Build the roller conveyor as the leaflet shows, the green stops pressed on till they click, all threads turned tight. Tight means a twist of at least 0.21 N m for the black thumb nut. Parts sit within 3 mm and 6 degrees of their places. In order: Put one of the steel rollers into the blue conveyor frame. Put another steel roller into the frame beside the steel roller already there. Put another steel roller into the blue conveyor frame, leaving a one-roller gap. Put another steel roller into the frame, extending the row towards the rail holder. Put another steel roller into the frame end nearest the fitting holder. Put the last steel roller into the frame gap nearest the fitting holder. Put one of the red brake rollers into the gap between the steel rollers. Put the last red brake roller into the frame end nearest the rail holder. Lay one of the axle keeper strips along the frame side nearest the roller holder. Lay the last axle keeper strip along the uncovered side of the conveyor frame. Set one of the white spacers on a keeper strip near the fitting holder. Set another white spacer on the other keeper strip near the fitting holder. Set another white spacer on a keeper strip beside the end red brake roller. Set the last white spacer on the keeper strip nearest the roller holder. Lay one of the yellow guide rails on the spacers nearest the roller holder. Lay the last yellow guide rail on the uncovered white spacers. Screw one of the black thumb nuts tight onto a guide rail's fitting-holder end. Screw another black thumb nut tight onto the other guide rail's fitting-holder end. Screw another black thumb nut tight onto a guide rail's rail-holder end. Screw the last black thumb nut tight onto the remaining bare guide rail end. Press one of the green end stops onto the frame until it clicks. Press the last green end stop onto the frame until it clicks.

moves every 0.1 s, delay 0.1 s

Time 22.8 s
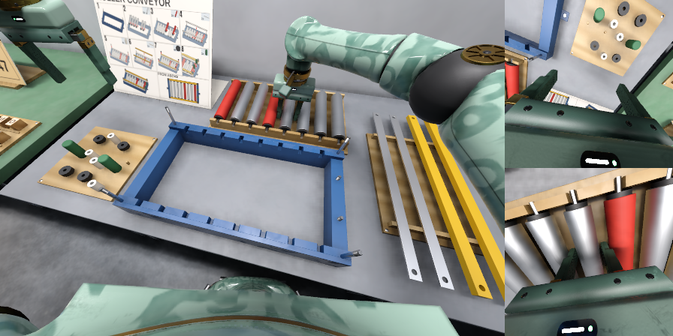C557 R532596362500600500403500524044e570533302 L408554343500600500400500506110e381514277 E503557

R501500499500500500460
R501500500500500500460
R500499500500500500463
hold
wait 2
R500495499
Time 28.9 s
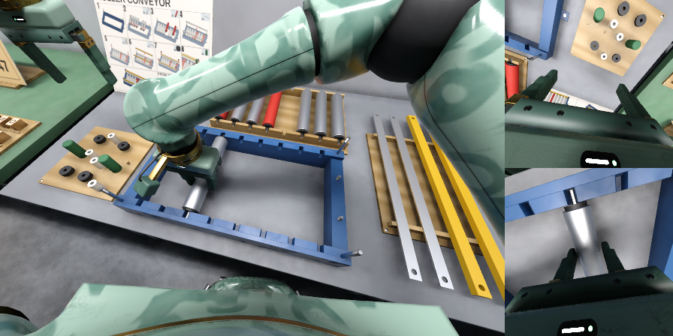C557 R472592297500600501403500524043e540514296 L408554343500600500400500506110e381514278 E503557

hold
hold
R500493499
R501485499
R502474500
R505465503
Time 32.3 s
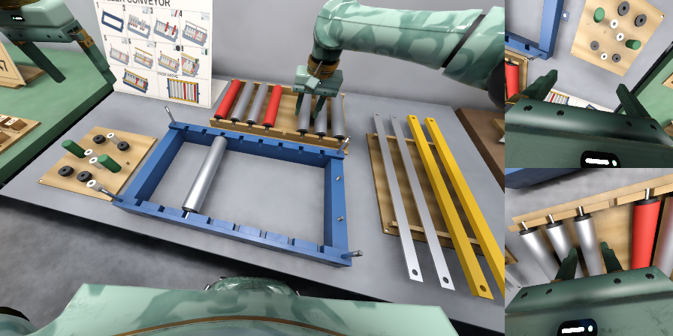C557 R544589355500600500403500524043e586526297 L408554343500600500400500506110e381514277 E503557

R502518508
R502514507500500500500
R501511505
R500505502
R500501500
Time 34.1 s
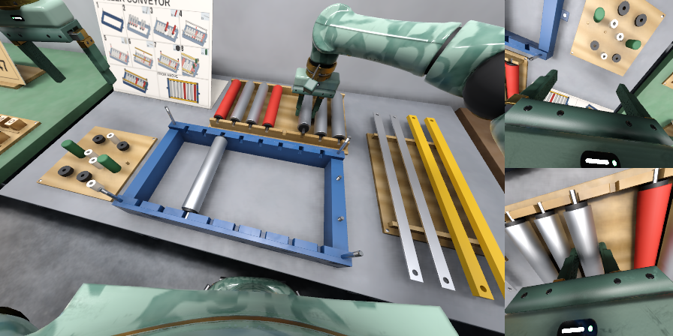C557 R545587358499600500403499524037e584525298 L408554343500600500400500506110e381514277 E503557

R482468479
R472483467
R466494461
R465497461e496484497
R465498460e494486498
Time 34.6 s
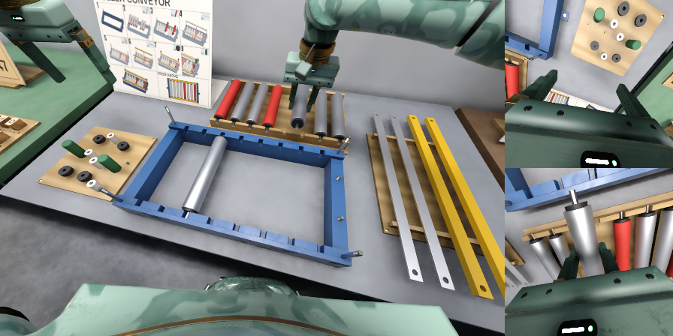C557 R534576346500600500403500524037e585517296 L408554343500600500400500506110e381514277 E503557

R465498459e492489499
R465499459e488489500
R465499460
R465499460
R464498459
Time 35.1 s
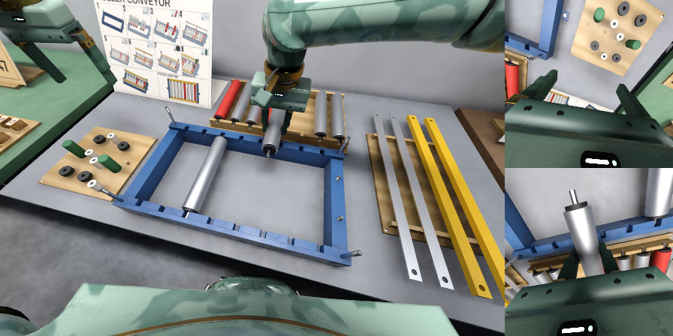C557 R514577325500600500403500524037e579511296 L408554343500600500400500506110e381514278 E503557

R465498459
R465499460
R465499460
R466499461
R471503467
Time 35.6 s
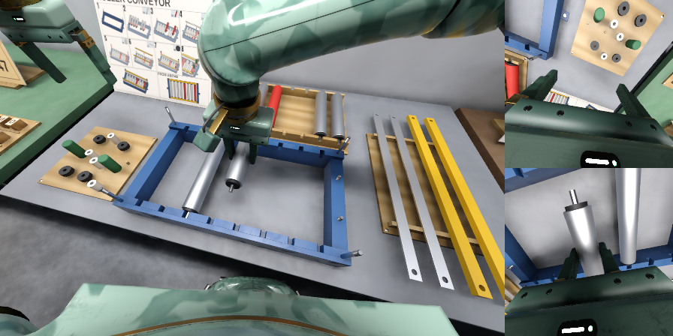C557 R493577301500600500403500524037e560504295 L408554343500600500400500506110e381514278 E503557

R478509475
R488511485
R495510493
R499505498501499501500
hold
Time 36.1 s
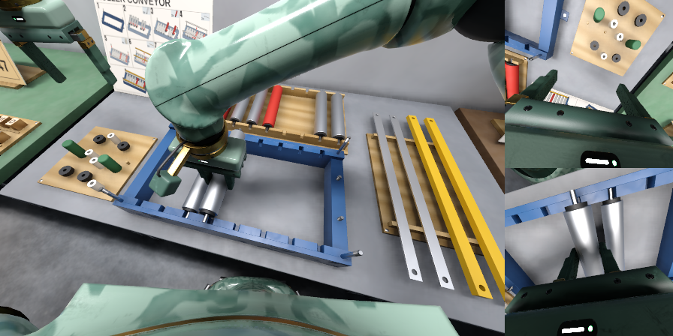C557 R485582292500600500403500524037e553505296 L408554343500600500400500506110e381514278 E503557

hold
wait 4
R501499500
R501500502499501500500
R502501503
R502502503499501500500
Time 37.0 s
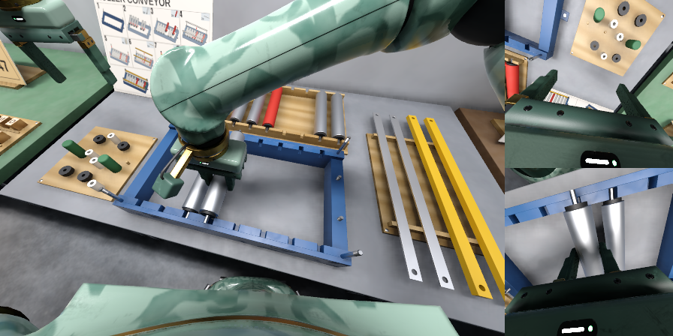C557 R485582292499600499403499524037e554506296 L408554343500600500400500506110e381514278 E503557

R502503502
R501503501
R501503501
R501504500
R500504500
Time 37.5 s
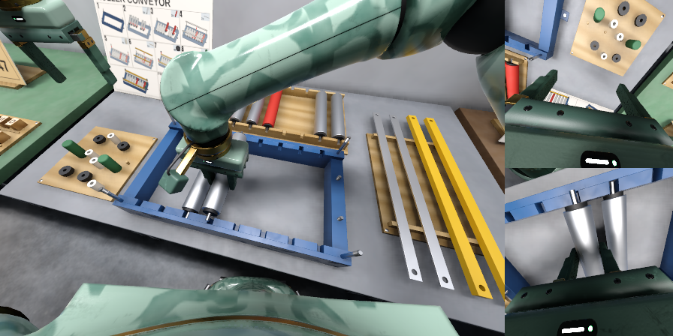C557 R486585294499600498403500525037e554508297 L408554343500600500400500506110e381514278 E503557

R500504499
R500503499501500499500
R500504499502500499500
R500504500
R500504499
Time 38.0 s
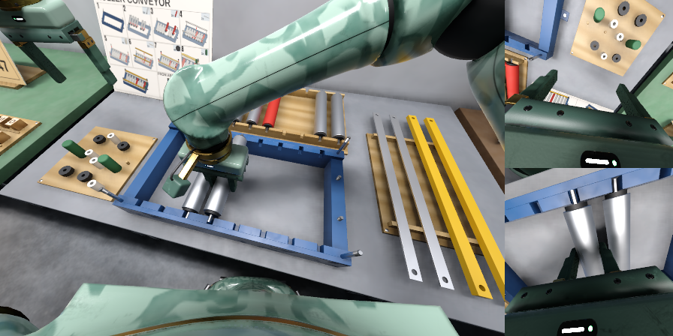C557 R486588294500600499403500525037e553509297 L408554343500600500400500506110e381514278 E503557

R500504499501500500500
R500504499
R501503499501500500500
R501504500
R500504500501500500510
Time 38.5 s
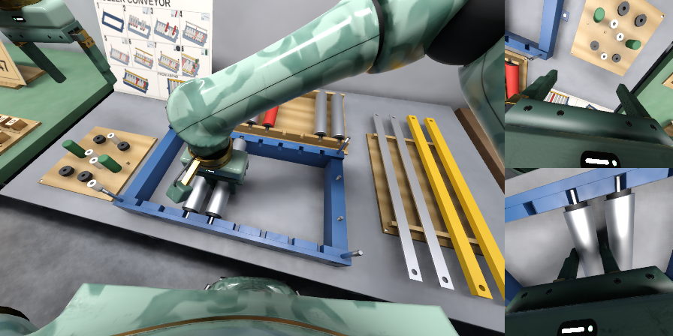C557 R486591294500600500403500524037e553511298 L408554343500600500400500506110e381514278 E503557

R500501499501500500506
hold
hold
hold
hold
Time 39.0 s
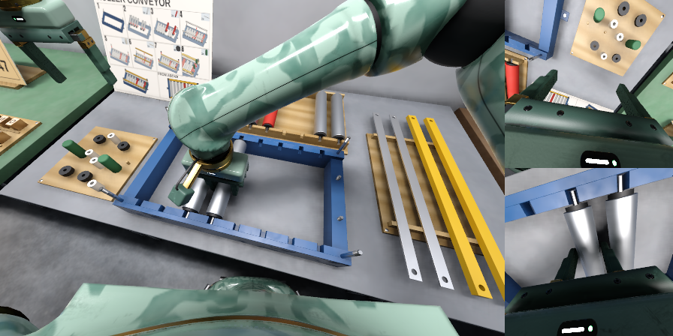C557 R486592294500600501403500524043e552511298 L408554343500600500400500506110e381514278 E503557

R500493500
R500485500
R501474500
R506466503
R521472514e525491498
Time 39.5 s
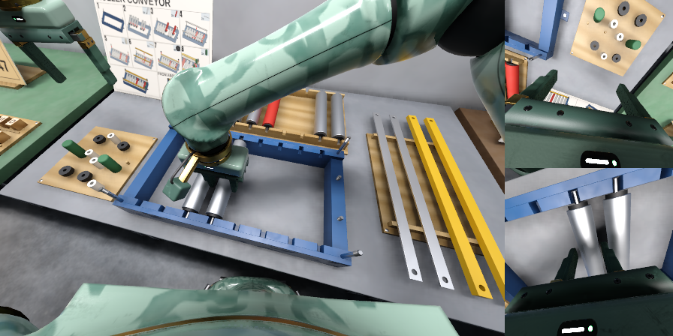C557 R486583294500600501403500524043e555504295 L408554343500600500400500506110e381514278 E503557

R538483527e541500501
R547493534
R549499534499500499500
R550501534
R550501535
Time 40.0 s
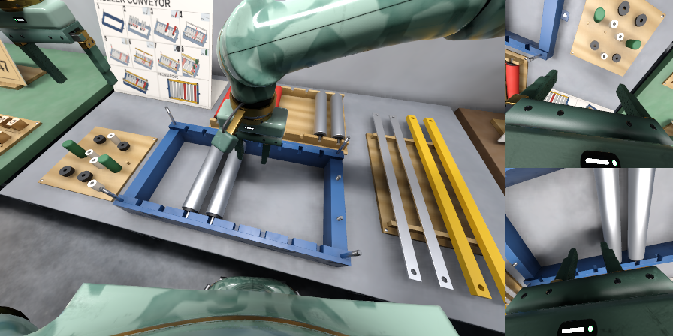C557 R508577309500600500403500524043e579507295 L408554343500600500400500506110e381515278 E503557

R550502535
R549501534
R549501534
R550501535
R549502535500500499500
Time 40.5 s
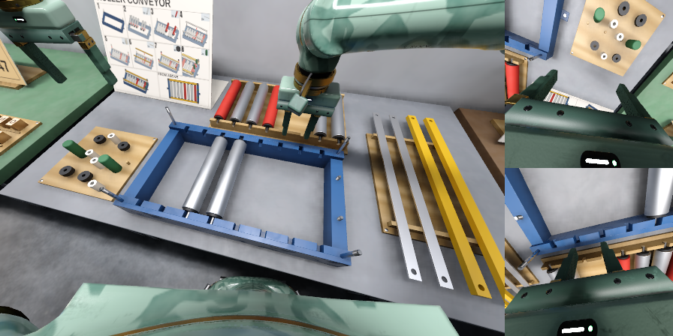C557 R535578328500600500403500524043e597513290 L408554343500600500400500506110e381515278 E503557

R547503535
R539507533
R527511529
R516511522
R507509514
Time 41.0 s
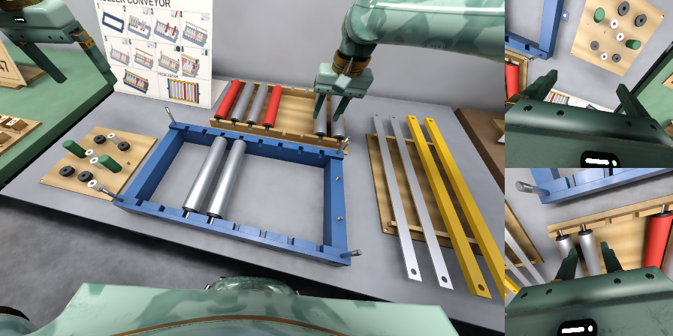C557 R556582346500600499403500524043e600521290 L408554343500600500400500506110e381514278 E503557

R501504507
hold
R500499499500500500500
R500499499
hold
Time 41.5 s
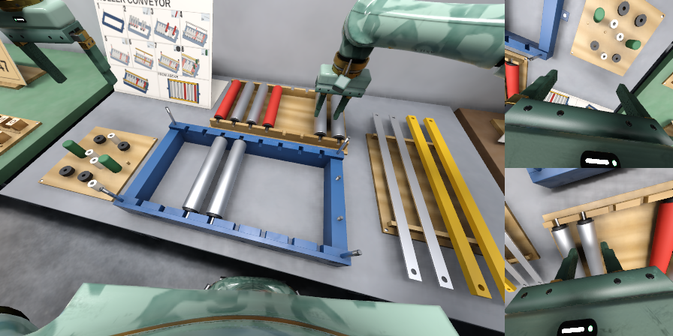C557 R557583348500600500403500524043e599522291 L408554343500600500400500506110e381514278 E503557

hold
hold
R500504502
R500509506
R501515509
R502518510501500500500
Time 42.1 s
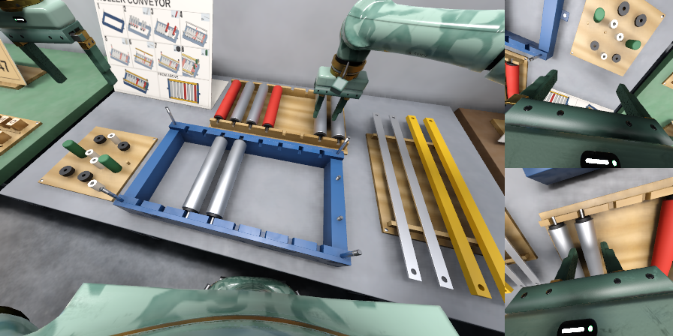C557 R557587351500600499403500524043e597524293 L408554343500600500400500506110e381514278 E503557

R502518510
R502517509
R502514507
R501511505
hold
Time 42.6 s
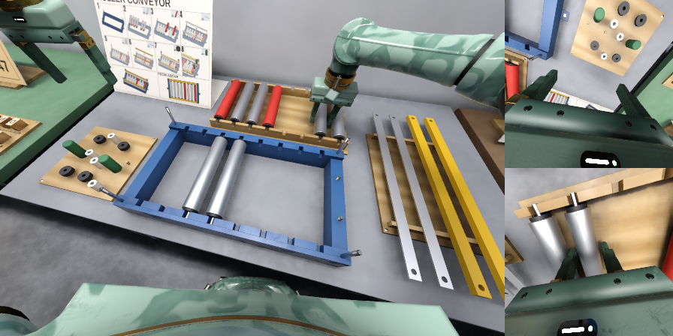C557 R558596356500600500403500524043e594530295 L408554343500600500400500506110e381514278 E503557

R500501500
hold
R500499499500500500460
R500499499500500500460
R500499499500500500460
R499499500500500500490
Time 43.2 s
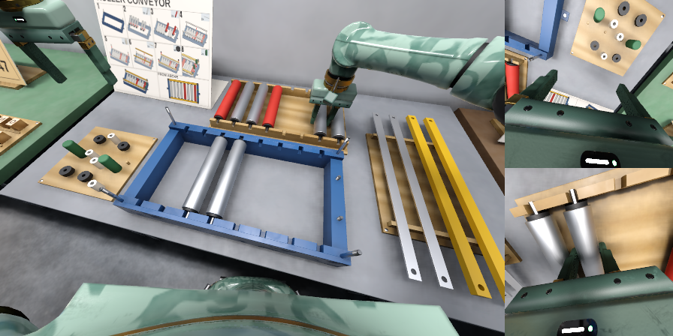C557 R558596356500600500403500524037e594530295 L408554343500600500400500506110e381515278 E503557

R499499500500500500490
R499499500500500500490
hold
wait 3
R499494500
R499488500
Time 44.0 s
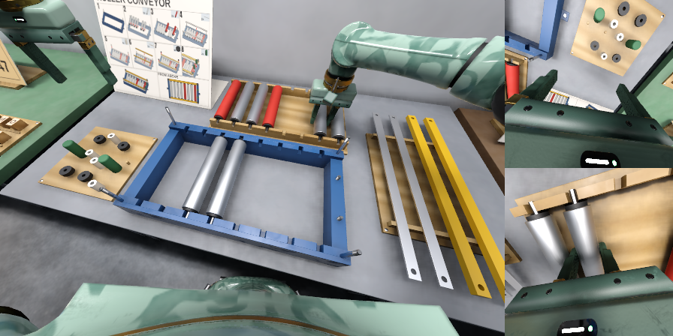C557 R558596356501600500403501524037e594530295 L408554343500600500400500506110e381514278 E503557

R499478500501500501500
R499470499
R497461493
R492458486
R483470473
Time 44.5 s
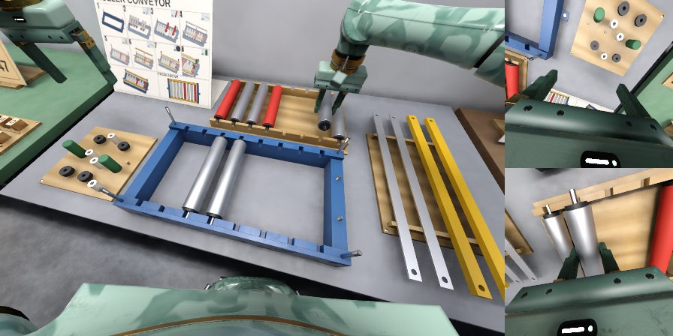C557 R556580353500600501403500524037e596521292 L408554343500600500400500506110e381514277 E503557

R475487460
R471495454
R471498453
R470499453
R470498453
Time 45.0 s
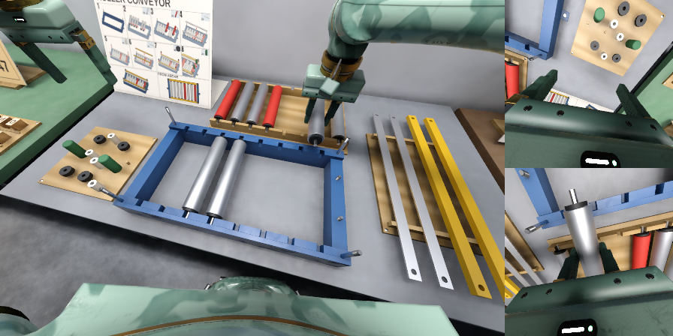C557 R543577332500600501403500524037e599515289 L408554343500600500400500506110e381514278 E503557

R470498452500499501500
R470499452
R470499452
R469498453
R470499453
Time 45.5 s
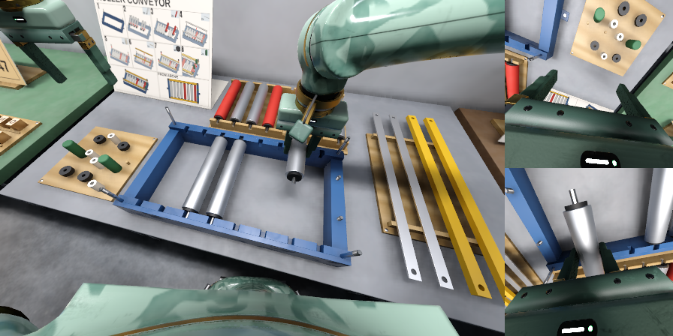C557 R526577307500600501403500523037e595508289 L408554343500600500400500506110e381514278 E503557

R471500454
R474504459
R479508467
R488511480
R495511491
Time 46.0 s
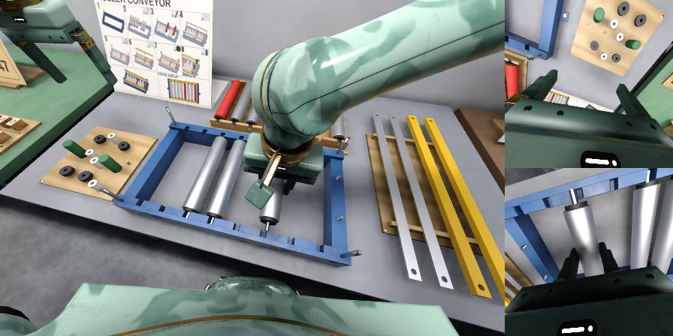C557 R513580286500600501403500523037e580502292 L408554343500600500400500506110e381514278 E503557

R498506497500500501500
hold
hold
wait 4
R500499500500500500500
R501501502499500500500
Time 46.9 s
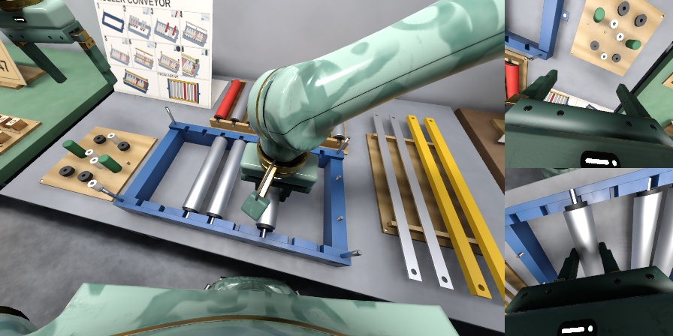C557 R512582286499600500403499523037e580504293 L408554343500600500400500506110e381514278 E503557

R501502503499501500500
R500502503499501500500
R500503502
R500504501
R501504500
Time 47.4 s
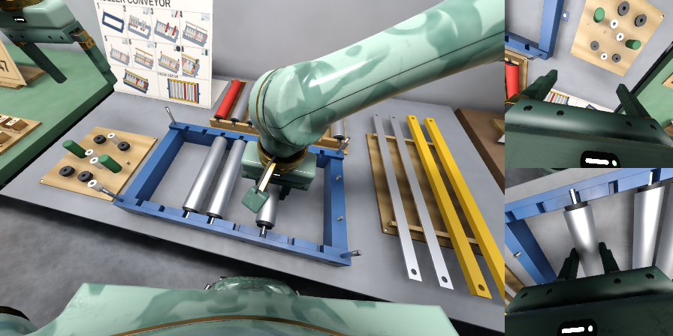C557 R512584287499600498403500524037e580506294 L408554343500600500400500506110e381514278 E503557

R501503500
R500503500
R500504499501500499500
R500504499
R500504499501500500500
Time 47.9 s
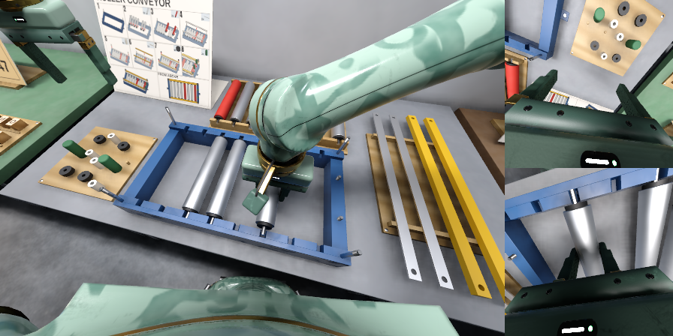C557 R512587287500600498403500524037e579508295 L408554343500600500400500506110e381514278 E503557

R500504500
R500504500501500500500
R500503499
R500503499502500500500
R500504499
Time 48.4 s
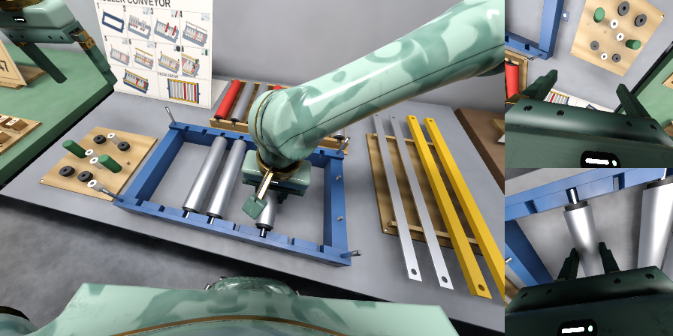C557 R512590287500600499403500524037e579509295 L408554343500600500400500506110e381514278 E503557

R500504499
R500503500501500499510
R500501500501500499506
R500500499500500500500
hold
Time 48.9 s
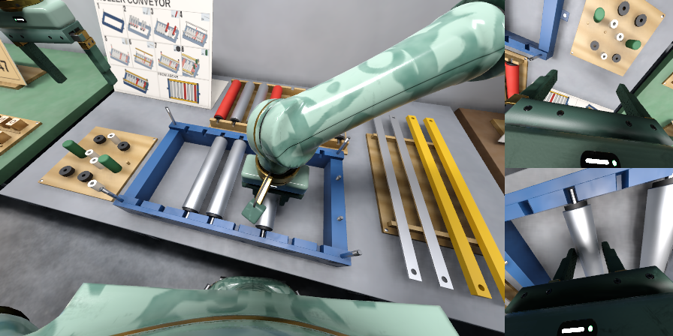C557 R512592287501600501403500524043e578510296 L408554343500600500400500506110e381515278 E503557

hold
hold
R500493500
R501486500
R501474500
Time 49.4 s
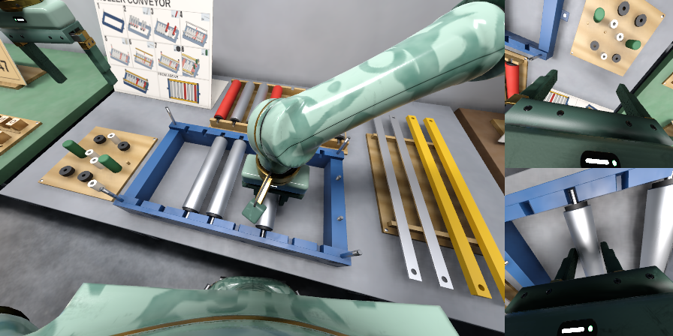C557 R512591287500600500403500524043e578509296 L408554343500600500400500506110e381515278 E503557

R503465503e510480489
R515465515e522487487
R528470528
R536476537
R540481540
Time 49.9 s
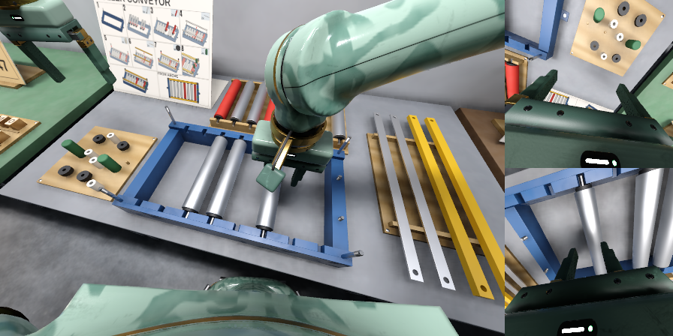C557 R520573295499600501403499524043e592501287 L408553343500600500400500506110e381514277 E503557

R541484540
R541486541
R542491542
R543498541
R544507539
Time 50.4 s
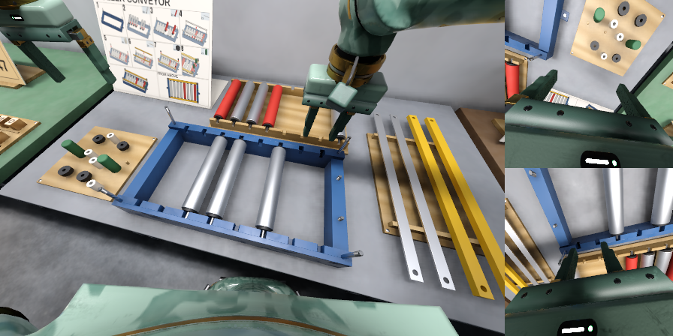C557 R542566317499600500403499524043e606506281 L408553343500600500400500506110e381514277 E503557

R544514538
R543521536
R540525534
R531526532500500499500
R522523528
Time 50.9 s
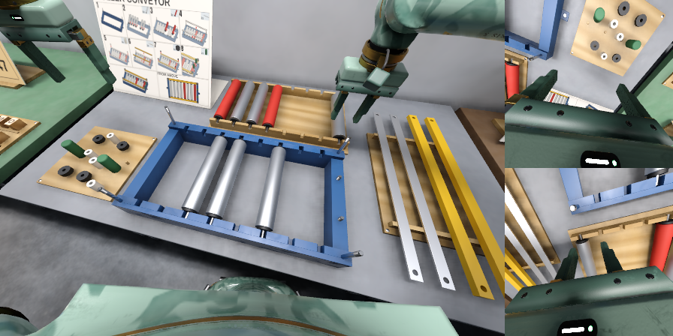C557 R564576337499600500403499524043e610518282 L408553343500600500400500506110e381514277 E503557

R513518520
R507511512
R503506506
hold
hold
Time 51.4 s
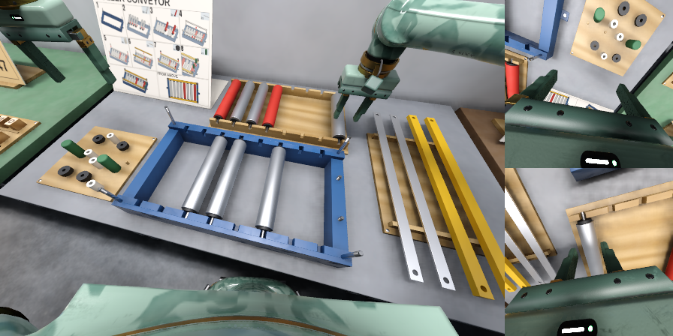C557 R569582345500600500403500524043e608522285 L408553343500600500400500506110e381514277 E503557

hold
hold
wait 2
R501504502
R502509505
R502514508
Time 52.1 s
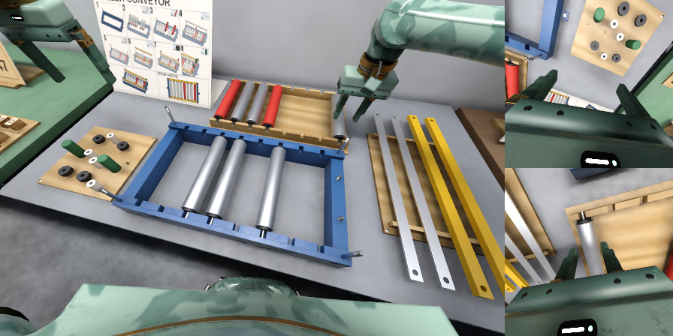C557 R570584346500600500403500524043e608523286 L408553343500600500400500506110e381514277 E503557

R502518510
R502519510
R502517509
R502514507
R501511504
